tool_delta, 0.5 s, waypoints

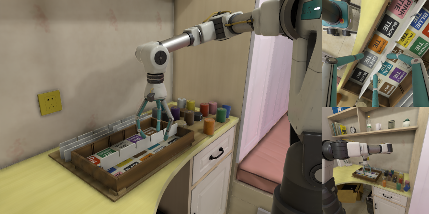R -19 395 801, 0 100 0, -77 0 64, 77, tips 0 -45 200, 38 22 199, -39 23 200. Base. Camera 494, 0 34 94, 100 0 0

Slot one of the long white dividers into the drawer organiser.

R500500529500500500502t500500500i503501501m500500500 B500501500
